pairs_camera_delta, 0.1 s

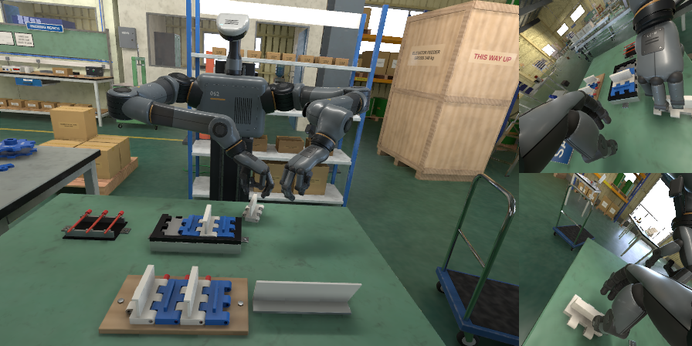R -13 58 893, -5 94 35, 98 11 -16, 39, tips 17 19 123, 26 74 125, 6 75 125, -13 40 66. L 99 53 773, -8 93 36, 79 -17 59, 29, tips 17 -24 123, 26 -70 125, 6 -69 125, -13 -40 66. Base. Camera 458, 8 -93 -36

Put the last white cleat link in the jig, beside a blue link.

R: position x=+0 y=+1 z=+0 grip=-2 thumb thumb_x=+0 thumb_y=+3 thumb_z=+1 index index_x=+0 index_y=-2 index_z=+0 middle middle_x=+0 middle_y=-2 middle_z=+0 ring ring_x=+0 ring_y=+1 ring_z=-1 | L: position x=+0 y=+0 z=+0 grip=+1 thumb thumb_x=+0 thumb_y=+0 thumb_z=+1 index index_x=+1 index_y=-1 index_z=+0 middle middle_x=+0 middle_y=+0 middle_z=+0 ring ring_x=+0 ring_y=+0 ring_z=-1 | base forward=+0 left=+0 turn_left=+0.0
